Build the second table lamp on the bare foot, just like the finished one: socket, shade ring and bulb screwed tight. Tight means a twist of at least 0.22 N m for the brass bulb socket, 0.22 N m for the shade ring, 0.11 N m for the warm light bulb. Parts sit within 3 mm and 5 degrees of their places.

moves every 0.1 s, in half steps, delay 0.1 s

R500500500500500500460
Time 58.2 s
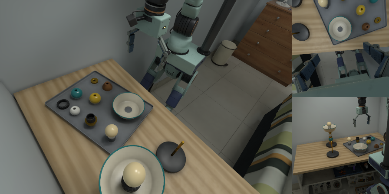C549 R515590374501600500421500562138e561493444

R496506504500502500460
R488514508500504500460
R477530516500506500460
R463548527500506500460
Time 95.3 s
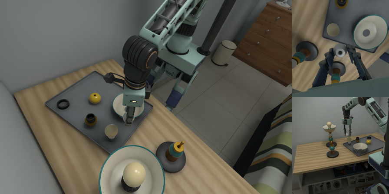C549 R508623327500600500500500600043e553519396

R607474453499500499500
R607474453
R607474453
R607478456
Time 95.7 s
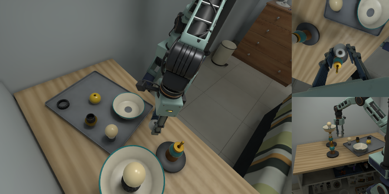C549 R532617318500600500500500600043e564518395

R597482460
R579490466
R550504477
R526512486
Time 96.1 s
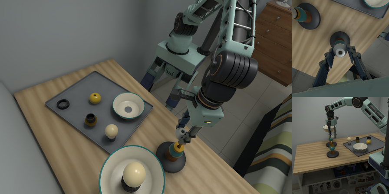C549 R554613309500600500500500600043e572520392

R510508496
hold
hold
R500500500
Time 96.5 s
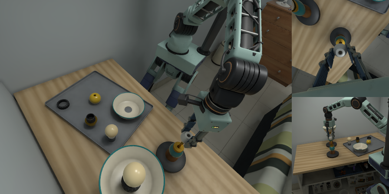C549 R557615308500600500500500600043e573521391

R500502500
R500510500
R500518500
R500522500
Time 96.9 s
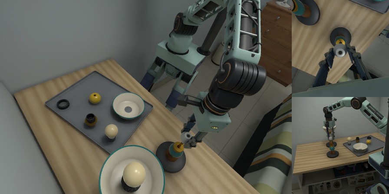C549 R557616308500600500500500600043e573521391

R500522500
R500526500
R500532500
R500540500
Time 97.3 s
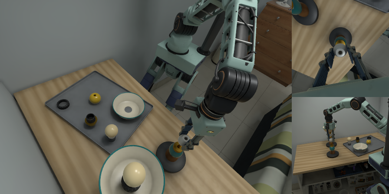C549 R557622308500600500500500600043e573523390

R500546500
R501536499
R500522500500500500517
hold
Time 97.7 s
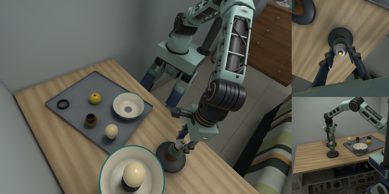C549 R557630308500600500500500600043e573526387

R500502500
hold
hold
hold
R500486500500492500500
